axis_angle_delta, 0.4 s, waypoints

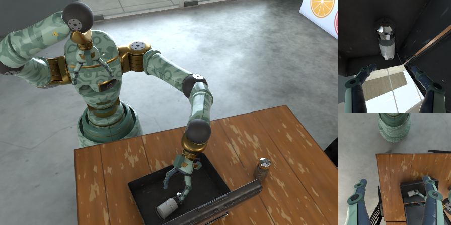R 357 -13 1036, 0 0 -100, 0 100 0, 83, tips 0 -50 96, 0 49 97. L 636 120 832, 49 -55 -68, 87 36 33, 55, tips 0 32 96, 0 -33 97. Camera 979 -5 1509, -66 22 -72, 32 95 0

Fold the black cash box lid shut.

right position: 0.0 0.0 0.0
left position: 2.7 2.4 7.0; rotation: 0.64 -0.71 0.27 26.3; gripper: 5.4; thumb: 0.0 0.0 0.0; index: 0.0 0.1 0.0
